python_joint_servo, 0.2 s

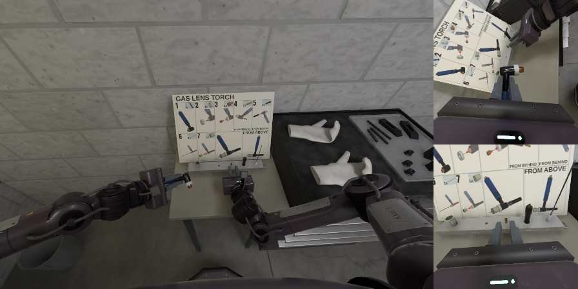R joints 54 33 -121 99 70 -55 -128, 522 -93 44, 94 4 -34, 5 -100 1, 18. L joints 27 77 -63 132 -9 -17 -167, 435 112 135, 58 -60 -55, -76 -15 -64, 13. Torso joints 803. Base. Camera 133 -3 651, 66 -4 -75, -5 -100 0
right.servo_j([0.934, 0.574, -2.118, 1.736, 1.223, -0.966, -2.236])
right.gripper.move(0.018)
left.servo_j([0.473, 1.346, -1.095, 2.307, -0.164, -0.292, -2.916])
left.gripper.move(0.013)
torso.move(0.803)
base.move(0.000, 0.000, 0.000)

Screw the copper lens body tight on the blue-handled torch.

right.servo_j([0.933, 0.569, -2.118, 1.731, 1.230, -0.966, -2.242])
left.servo_j([0.471, 1.352, -1.095, 2.310, -0.157, -0.289, -2.920])
left.gripper.move(0.000)
